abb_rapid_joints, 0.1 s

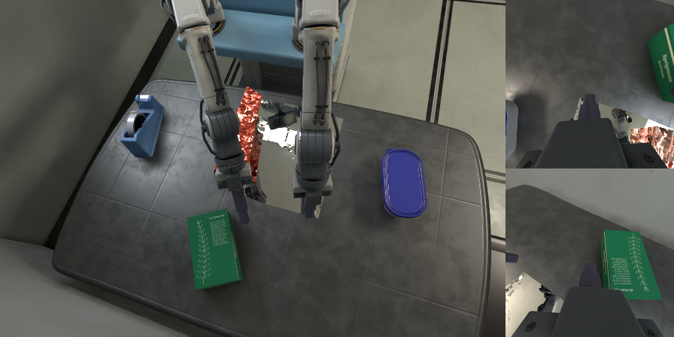R joints -31 46 77 -17 14 19, 881 159 107, 63 30 -72, 45 -89 2, 0. L joints 13 35 87 0 41 8, 821 309 94, 28 6 -96, 36 -93 5, 0. Torso joints 525. Camera 1007 332 830, -33 -24 -91, -31 94 -14
T_ROB_R: MoveAbsJ [-31.2,45.7,77.0,-16.7,13.9,18.7], vmax, fine, tool0;
T_ROB_R: g_MoveTo 0.0;
T_ROB_L: MoveAbsJ [13.0,35.4,86.8,0.3,41.0,8.1], vmax, fine, tool0;
T_ROB_L: g_MoveTo 0.0;
Set_torso [525.3];

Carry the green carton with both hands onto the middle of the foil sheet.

T_ROB_R: MoveAbsJ [-24.8,49.8,68.7,-0.6,18.4,-3.7], vmax, fine, tool0;
T_ROB_L: MoveAbsJ [7.6,39.0,81.3,2.3,40.8,14.3], vmax, fine, tool0;
